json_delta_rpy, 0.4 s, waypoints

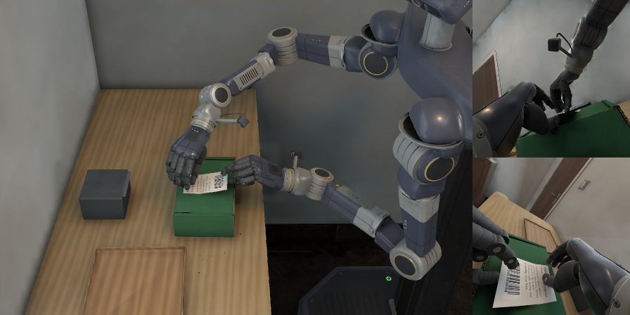R 587 19 876, 16 34 -93, 41 83 38, 21, tips 15 29 124, 21 65 126, 4 65 125, -12 66 122, -28 68 110. L 486 4 883, 93 -1 -37, -37 -16 -92, 8, tips 14 -30 124, 16 -62 126, 6 -43 74, -10 -40 66, -21 -39 60. Base. Camera 478 1131 1830, -1 -79 -62, -100 1 0

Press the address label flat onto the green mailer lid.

{"right": {"position": {"x": 0.9, "y": -1.4, "z": -7.1}, "rotation": {"roll": -0.2, "pitch": -0.1, "yaw": 0.1}, "grip": 0.34, "thumb": {"thumb_x": -4.7, "thumb_y": -12.0, "thumb_z": 2.1}, "index": {"index_x": 0.0, "index_y": 0.8, "index_z": 0.2}, "middle": {"middle_x": 0.0, "middle_y": 0.2, "middle_z": 0.1}, "ring": {"ring_x": 0.0, "ring_y": -0.1, "ring_z": 0.0}, "little": {"little_x": 0.1, "little_y": -0.1, "little_z": 0.0}}, "left": {"position": {"x": -0.3, "y": 0.6, "z": -0.5}, "rotation": {"roll": 0.0, "pitch": 0.1, "yaw": 0.0}, "grip": 0.06, "thumb": {"thumb_x": 1.0, "thumb_y": -2.0, "thumb_z": 0.0}, "index": {"index_x": 0.1, "index_y": -0.1, "index_z": -0.3}, "middle": {"middle_x": 0.0, "middle_y": 0.0, "middle_z": -0.4}, "ring": {"ring_x": -0.1, "ring_y": 0.2, "ring_z": -0.7}, "little": {"little_x": 0.2, "little_y": 0.0, "little_z": 0.0}}, "base": {"forward": -0.1, "left": -0.2, "turn_left": 0.0}}
